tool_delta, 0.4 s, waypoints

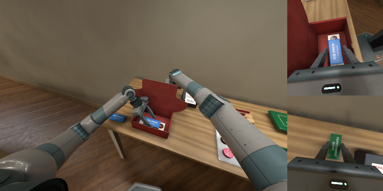R 249 644 717, 13 91 39, 95 0 -31, 50. L 56 619 389, 54 82 -20, -35 0 -94, 67. Base. Camera 666, 0 70 72, 100 0 0

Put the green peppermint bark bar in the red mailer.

R500500500500500500499 L501499500 B500500500
